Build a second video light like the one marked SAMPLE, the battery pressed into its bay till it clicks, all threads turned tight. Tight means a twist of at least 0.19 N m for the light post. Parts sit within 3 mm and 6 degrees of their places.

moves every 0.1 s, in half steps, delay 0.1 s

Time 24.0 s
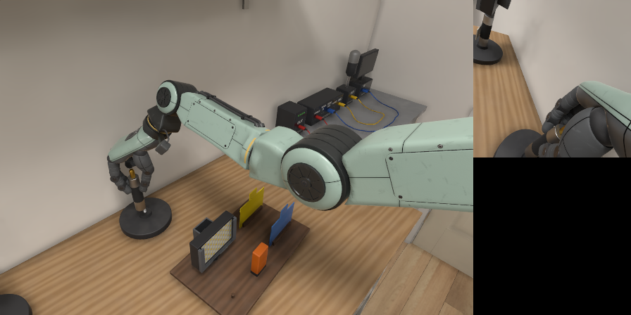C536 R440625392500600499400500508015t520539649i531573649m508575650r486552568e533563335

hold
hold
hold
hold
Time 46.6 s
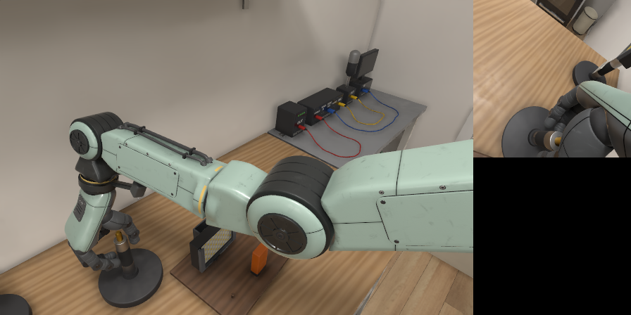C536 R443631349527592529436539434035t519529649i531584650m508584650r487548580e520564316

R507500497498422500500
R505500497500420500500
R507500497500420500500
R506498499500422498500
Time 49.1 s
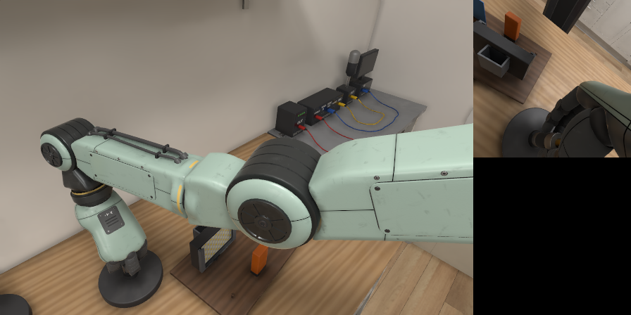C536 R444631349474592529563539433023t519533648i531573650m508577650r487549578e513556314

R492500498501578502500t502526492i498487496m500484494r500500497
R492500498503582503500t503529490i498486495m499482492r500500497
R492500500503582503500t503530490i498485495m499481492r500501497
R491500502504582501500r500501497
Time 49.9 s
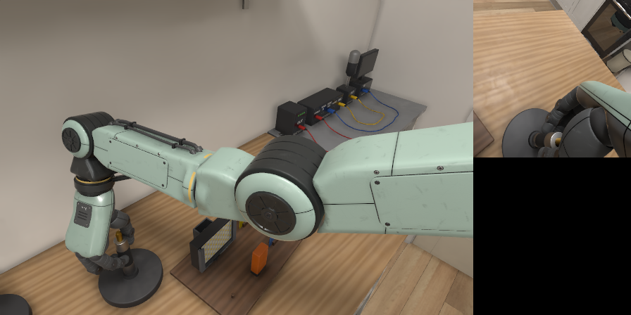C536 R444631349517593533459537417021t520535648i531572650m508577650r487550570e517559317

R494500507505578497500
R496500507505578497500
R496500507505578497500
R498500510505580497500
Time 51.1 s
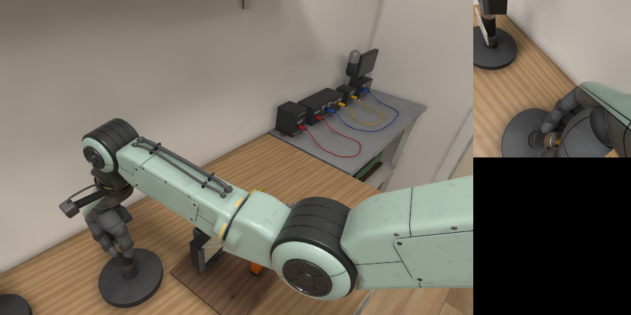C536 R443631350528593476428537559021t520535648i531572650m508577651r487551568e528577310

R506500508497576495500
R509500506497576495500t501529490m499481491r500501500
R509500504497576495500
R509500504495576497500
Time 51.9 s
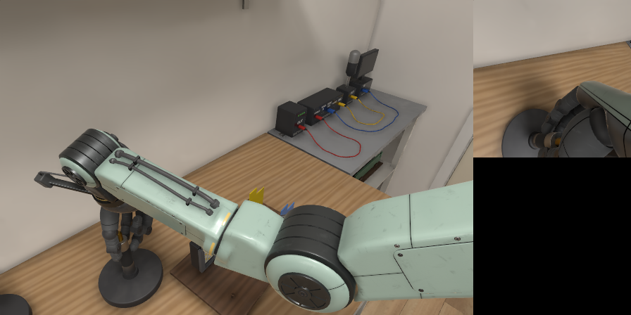C536 R444632350488593465527537589020t520534648i531572650m508576650r487551568e525576307

R507500497494574501500
R507500496494574501500
R507500496494574501500
R505500495493574503500
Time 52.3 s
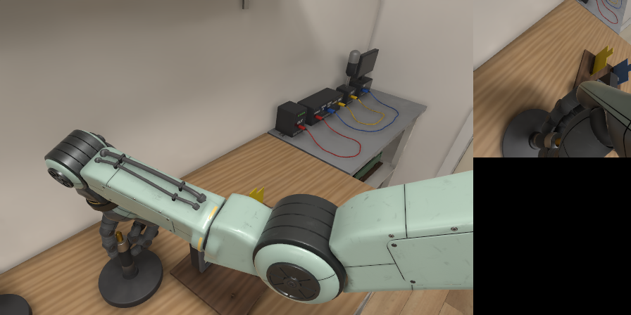C536 R444632350470593478571537560020t519534648i531571650m507576650r487551568e521571307

R503500495495574503500
R503500495495572503500
R501500494497570505500
R501500494497562505500
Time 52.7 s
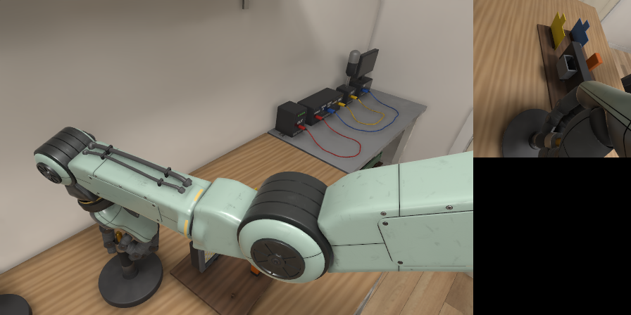C536 R444632350463593497592537512020t519534648i531571650m507576650r487551568e516564309

R501500496497536505500
R500500498497512505500
Ri497487495m500480490
hold
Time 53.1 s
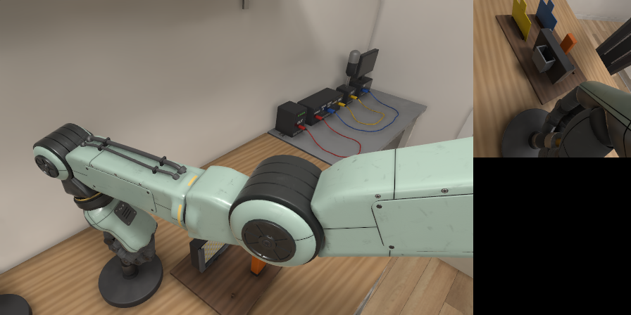C536 R445632350464593508591537484020t519534648i531571650m507576650r487551568e515560311

Rt501523493i498490496m500485493
Rt500508498i499497499m499495498
R500500500501496504500t499500500i500500501m499500500
R502500500501486504500t500499500i500501500m499501500
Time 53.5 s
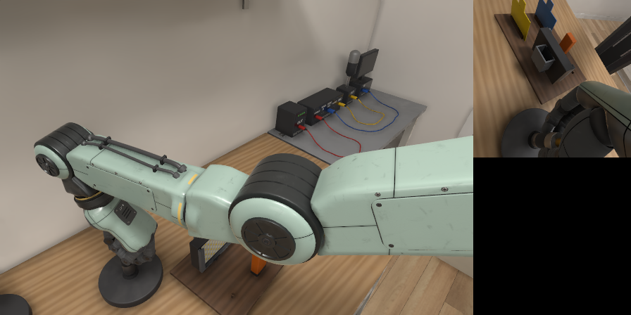C536 R445632349464593507591537483021t519534648i531572650m508577650r487551568e515560311

R502500500499474504500
R500500502500454502500t500500499i500501499m500502500
R499500504500434502500t500499500i500503500m500504500
R499502504500426502500t500494500i500509500m500507500r500499503
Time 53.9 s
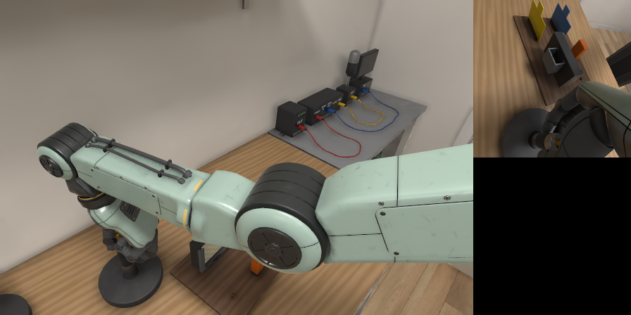C536 R445631350462592499592538502025t519531648i531574650m507578650r487551568e517563310

R499500506502426500500t500494501i499511500m501505500r500497507
R497500505502426500500i499507500r500497508
R495500505500426500500t500500501r500498507
R495500505500424500500t500502500r500500505
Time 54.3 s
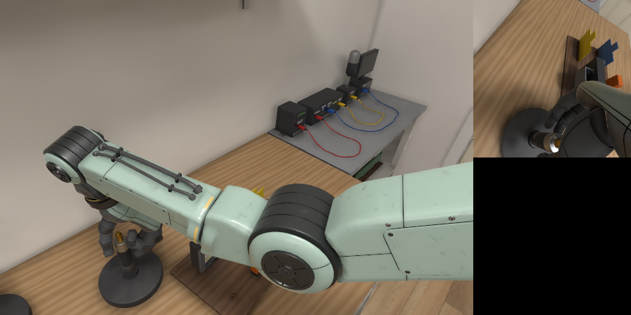C536 R444631350468592478576539552039t519525649i531584650m508584650r487549574e520570308

R495500503500424500500t500503499
R496502501500424500500r500500502
R493500503500422502500t500501500
R494500501500424502500
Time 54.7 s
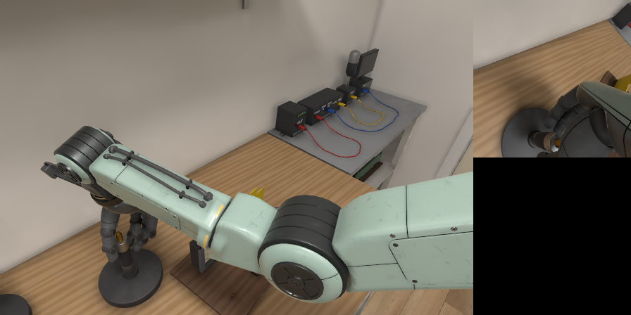C536 R444632350486592464535539585037t519528648i530584650m508584650r487548579e524574308

R494500501502424500500
R494500501502424500500
R494500499500424500500
R495500497500424502500
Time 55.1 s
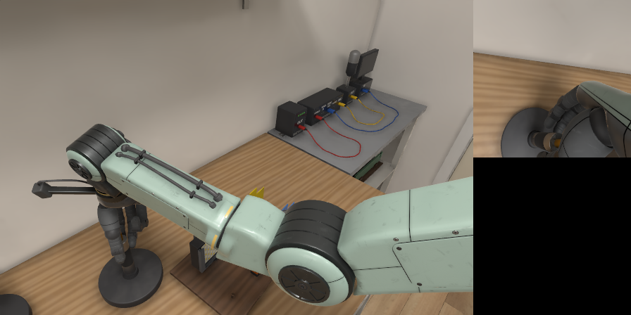C536 R444632350509592462481539590037t519528649i530584650m508584650r487548579e526576309

R495500495498424501500
R497500495500422500500
R497500497500422500500
R497500495500424500500
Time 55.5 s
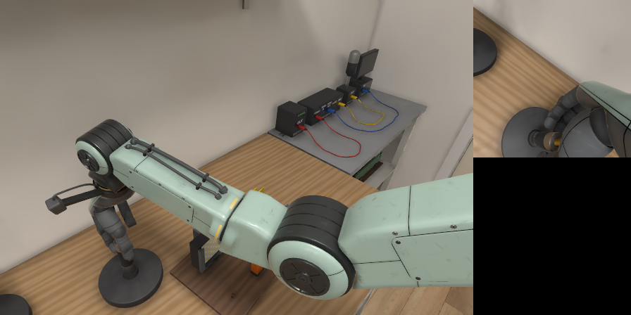C536 R443632350529592474434539564036t519528649i530584650m508584650r487548579e526575310

R497498495500424502500
R499500494498424500500
R499500494498424500500
R499500494500424502500
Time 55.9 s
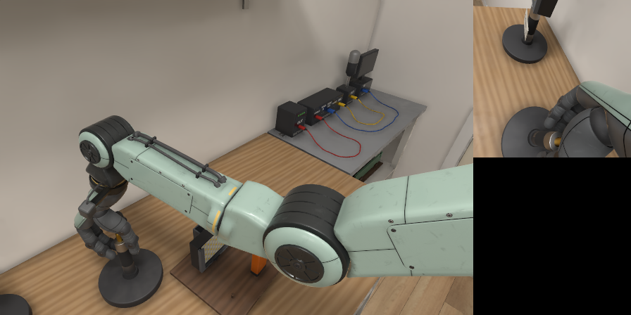C536 R443632350539592494409540515036t519528649i530584650m508584650r487548579e525572313

R501500494500424500500
R504500493500424500500
R501498494498422500500
R505500495498422500500
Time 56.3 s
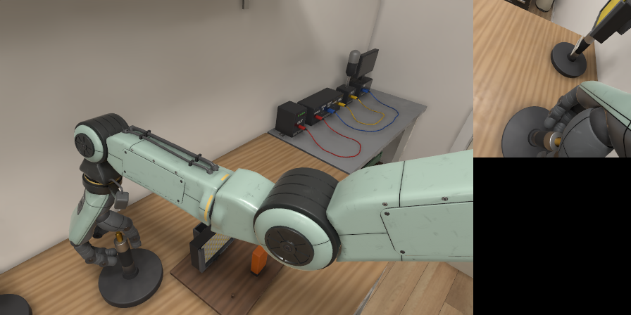C536 R443632349536592517416539462036t519528649i530584650m508584650r487548579e522567315

R505498497500422500500
R505500495500420500500
R505498495500420500500
R507500497499420498500
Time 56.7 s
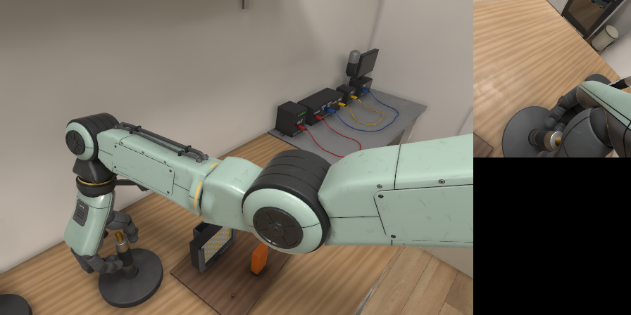C536 R443632349520592534453539421036t519528649i530584650m508584650r487548579e518561316

R508500500499422498500
R506498501500422500500
R508500500500420500500
R508498502500420500500
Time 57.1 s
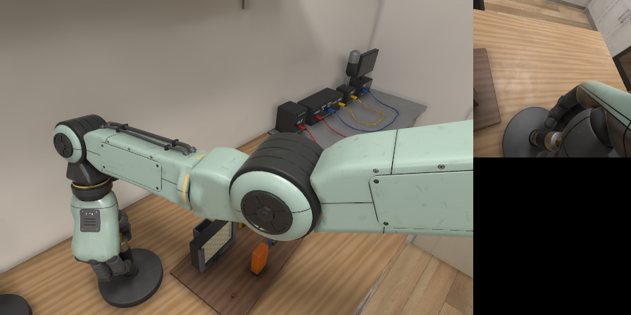C536 R444632349497592539507539408036t519528649i530584650m508584650r487548579e514556316

R506500501500422498500
R503500503500426498500
R503498503500434500500
R503500503500458500500
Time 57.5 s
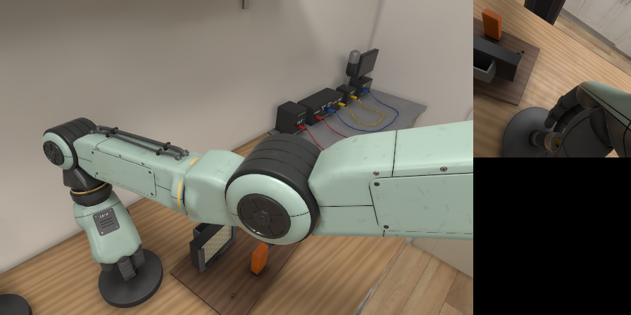C536 R444632349475592530558539429036t519528649i530584650m508584650r487548579e513556314

hold
R502500500500498498500
hold
Rt500501500m500498499
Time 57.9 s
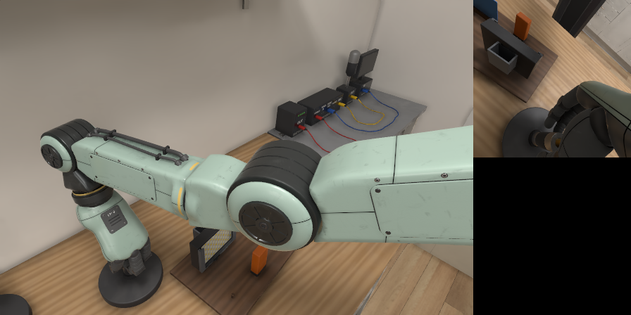C536 R444632349470592525571539441036t519528649i530584650m508584650r487548579e514557313

Rt500504500i500496500m500494499
R498500500t500505500
R498500500502502500500i500496500m500495500
Rt500499500i500496500m500496500
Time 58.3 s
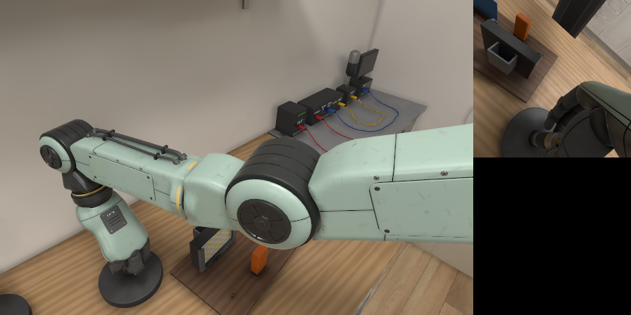C536 R444632349471592525571539441028t520532649i530581650m508579649r487548579e513556314

Ri500496500m500499500
Ri500495500m500501500
R500500500i500495500m500501500
R500500500500502500500i500495500
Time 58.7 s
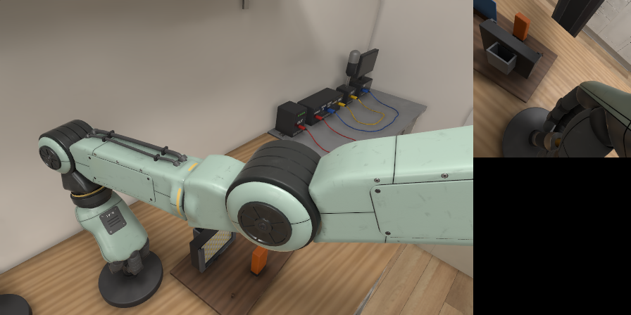C536 R444632349471592526570539441027t519530649i531576650m508578650r487548579e514557313

R500500500500512500500t501509499i500497499m500496499r500500499
R498498500500526500500t501516497i499495498m500493498r500500496
R497500497500546502500t501515496i499494497m500493497
R495500497500566502500t501516496i499492498m499491497r500500496
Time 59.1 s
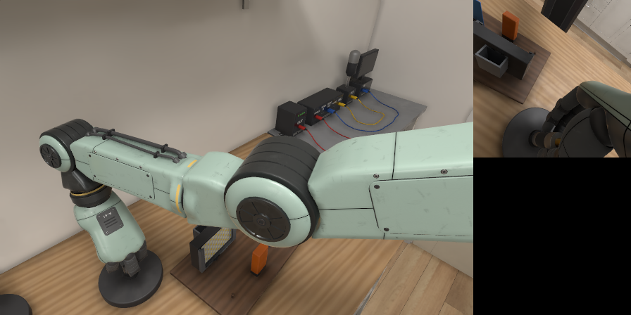C536 R444632349475592530561539431023t520534648i531575650m508578650r487548577e513556314

R495500497500578500500t502519495i498491497m499489496r500500497
R492500498502582500500t502522493i498490496m499488495r500500497
R492500498501582502500r500501497
R492500500501580502500t503526492i498488496m500486494r500501497
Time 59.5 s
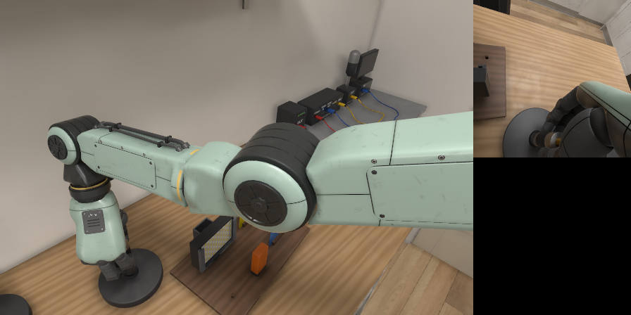C536 R444632349497592538512539408022t519534648i530574649m508577650r487548573e513553316

R492500500503580503500t503529490i498487495m500484493r500501497
R493500503504580501500r500501497
R493500503504580501500t503528490
R493500504504578499500i498487496m499483493r500501498
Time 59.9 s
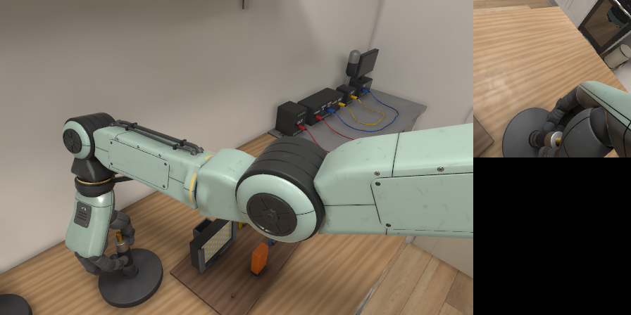C536 R444632349519593532456538419021t519535648i531573649m508578650r487550569e516558317

R495500505504578499500t503525492i498489497m499485494r500502499
R495500505506578499500t503528491i498487496m499483493
R495500505505576497500
R497500505503576497500
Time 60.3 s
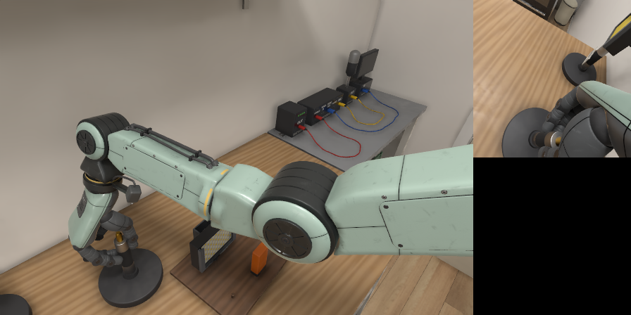C536 R443632349534593516417537458021t520535648i531574649m508578650r487552568e521566316

R496500507503576497500
R498500508503576495500
R498500508503576495500
R501500506503576495500
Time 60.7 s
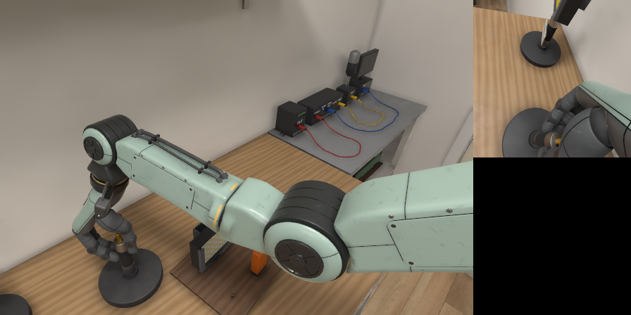C536 R443632349537593494408538511021t520535648i531573649m508578650r487552568e525572314

R502500509501576494500
R502500509501576494500
R504500507501576496500
R504500507499578496500
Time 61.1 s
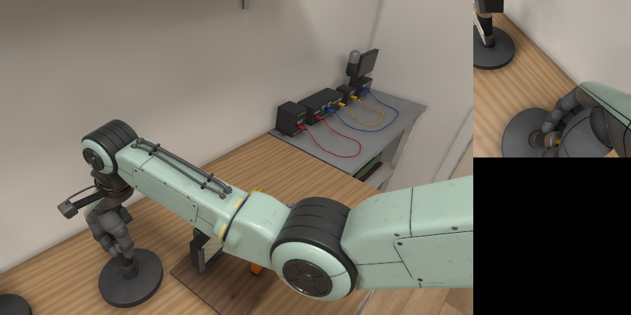C536 R443632350528593475430537561021t520535648i531573649m508577650r487552568e528576311

R504500507497576495500
R507500506497576495500
R507500506497576495500
R507500504497576495500
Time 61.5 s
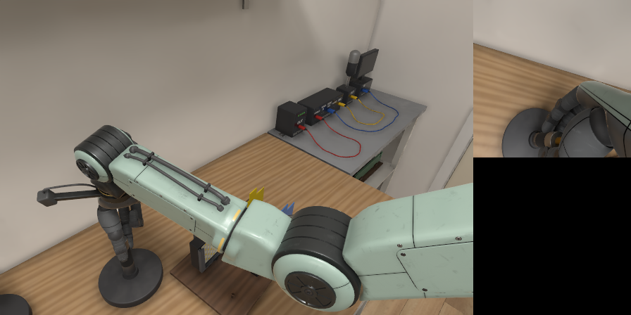C536 R443632350508593464475537590021t520535648i531573649m508577650r487552568e528578308

R507500504495576497500
R508500502495576497500
R508500502495578497500
R508500500494578499500
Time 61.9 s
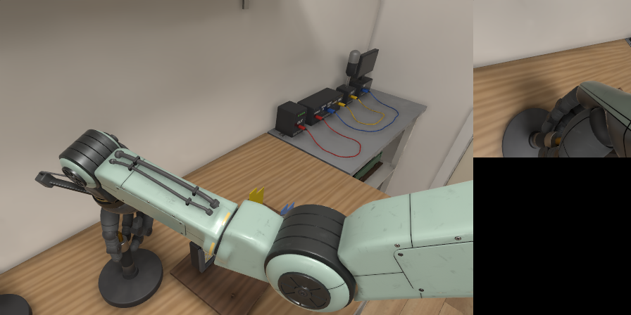C536 R444632350487593465529537588021t520535648i531573649m508577650r487552568e525576307

R508498500496576499500
R507500497496574499500
R507500497494572501500
R505500495493572503500
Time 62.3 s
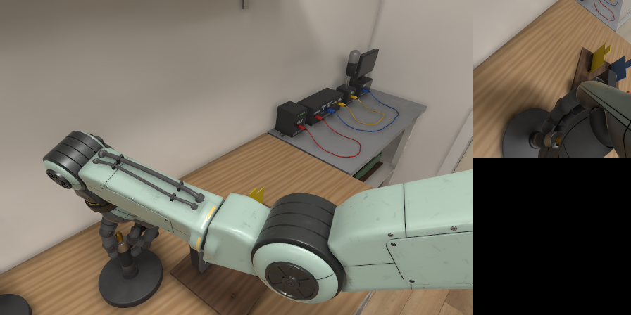C536 R444632350470593479573537557021t519535648i531573649m508577650r487552568e521571307

R505500495495574503500m499482492
R503500495495574503500
R503498495495572503500
R503500495497566503500
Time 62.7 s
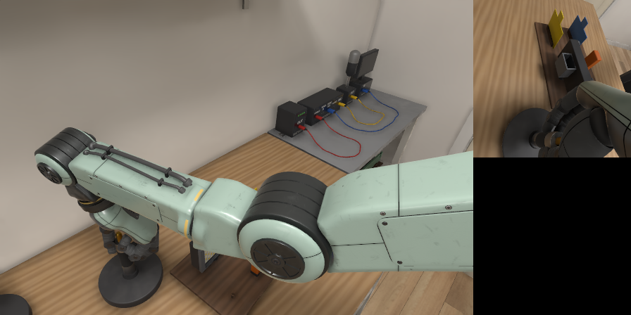C536 R444632350463593498592537509021t520535648i531573649m508577650r487552568e517565309

R503500497497544503500
R502498499497518503500
hold
hold
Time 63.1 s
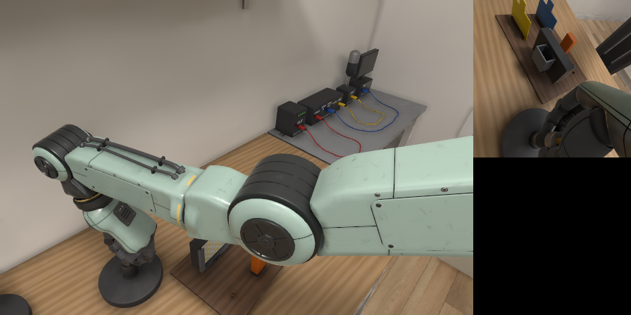C536 R444632349464593508591537484021t519535648i531573649m508577650r487552568e514560311

R502500499499498506500t501518495i498492498m500488495
R502500499499496506500t500504499i500498499m500497499
R502500500499488504500t500499500i500501500m500501500
R501500502499474504500
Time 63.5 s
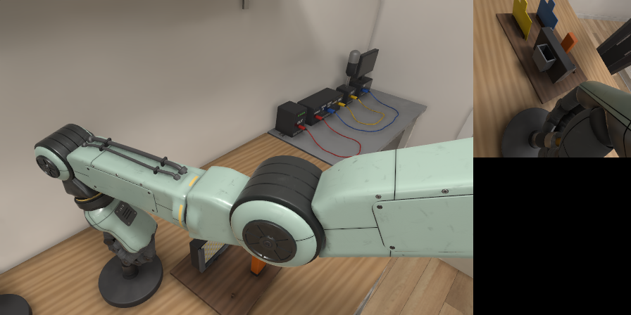C536 R444632349463593507591538485022t520534648i531574649m508577650r487552568e515561311

R501500502500452502500i500501500m500502500
R501498504500434502500t499500500i500501500m500502500
R499500504500426502500t499498500i500504500m500504500
R499500504500424500500t499495500i500507500m500505500r500498504
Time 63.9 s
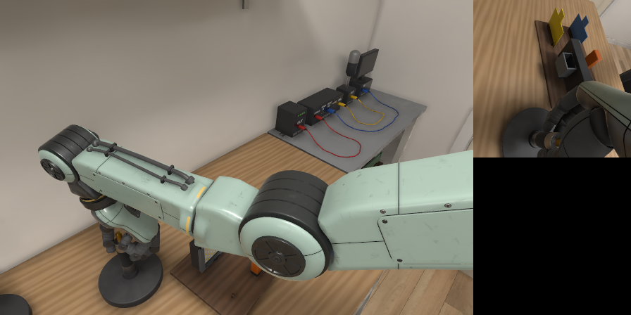C536 R444632350462592491590539521026t520532648i531576650m508579650r487552568e517565310

R499502504500424500500t499495500i500507500r500499506
R497502505500424500500r500499506
R495500505502424500500t500500501r500499506
R493500504501424502500t500501500r500498505
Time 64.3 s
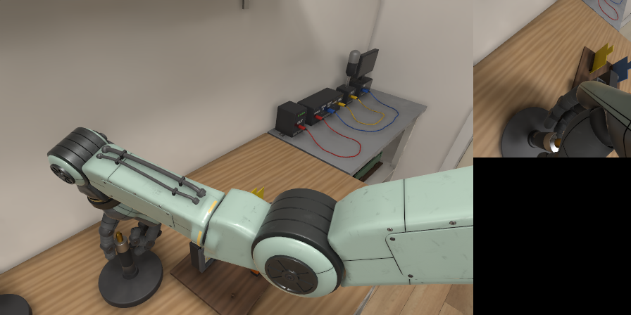C536 R444632350474592471563539567037t519527648i531583649m508584650r487550574e521571308

R495502503500424500500r500498505
R496500501500424500500r500499503
R494500499500424500500
R494500499500424500500
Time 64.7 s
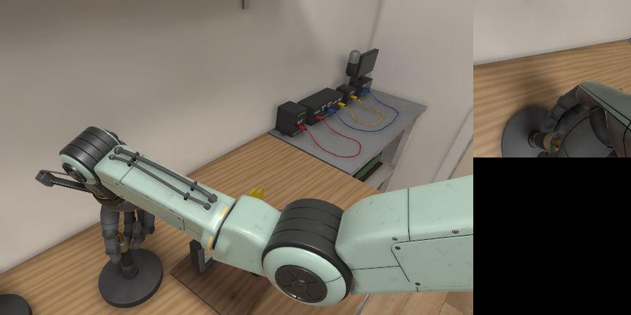C536 R444632350494592462515539591036t519528648i531583650m508584650r487548579e524574308

R494498501500424502500
R494500499500424502500
R494500499500424500500
R495500497500424500500
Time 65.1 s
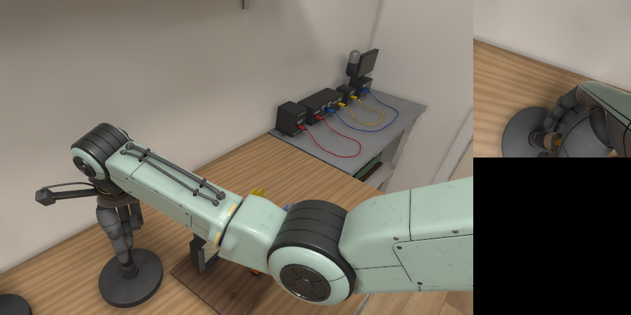C536 R443632350517592465461539584036t519528648i531583650m508584650r487548580e526576309

R495500495500424502500
R497500495500424502500
R499500496500424500500
R499500496500424500500
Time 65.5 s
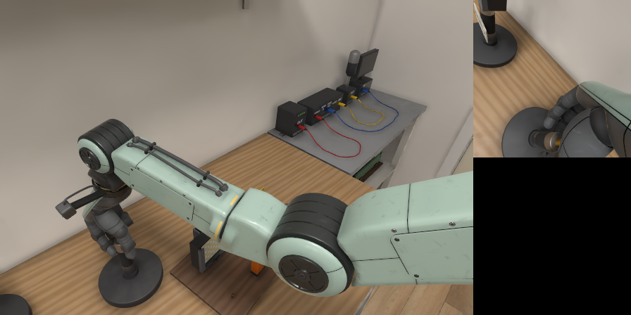C536 R443632350534592480421539548036t519528648i531583650m508584650r487548580e526575311

R497500495500424500500
R497500493498422500500
R499500494498424500500
R501498494500424502500
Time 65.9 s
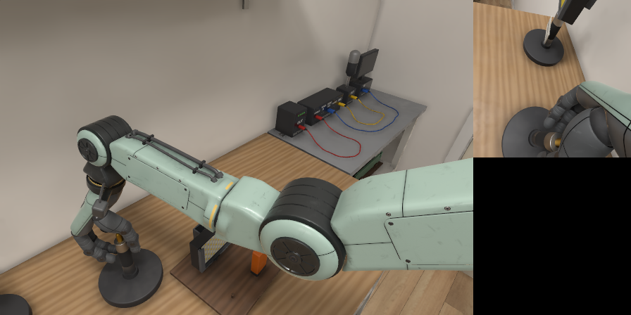C536 R443632349540592502408540495036t519528648i531583650m508584650r487548580e524571314

R503498495500424500500
R503500495500422500500
R504500493498420500500
R505500495498422500500
